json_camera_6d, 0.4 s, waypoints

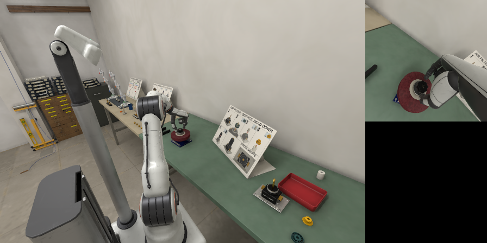R -17 49 1242, 10 89 44, 82 -32 47, 34, tips 15 28 176, 24 102 178, 9 63 94, -14 59 82, -31 58 75. Base. Camera 715, -10 -89 -44
{"arm": {"position": [-0.017, 0.049, 1.242], "rotation": [-0.564, -0.310, 0.766, 0.820, -0.321, 0.473], "gripper": 0.034, "thumb": [0.015, 0.028, 0.176], "index": [0.024, 0.102, 0.178], "middle": [0.009, 0.063, 0.094], "ring": [-0.014, 0.059, 0.082], "little": [-0.031, 0.058, 0.075]}, "base": [0.000, 0.000, 0.000]}

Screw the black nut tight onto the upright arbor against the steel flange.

{"arm": {"position": [-0.026, 0.005, 1.186], "rotation": [-0.620, -0.364, 0.695, 0.776, -0.419, 0.472], "gripper": 0.049, "thumb": [0.021, 0.018, 0.176], "index": [0.022, 0.114, 0.178], "middle": [0.009, 0.062, 0.105], "ring": [-0.014, 0.057, 0.093], "little": [-0.031, 0.056, 0.083]}, "base": [0.000, 0.000, 0.000]}
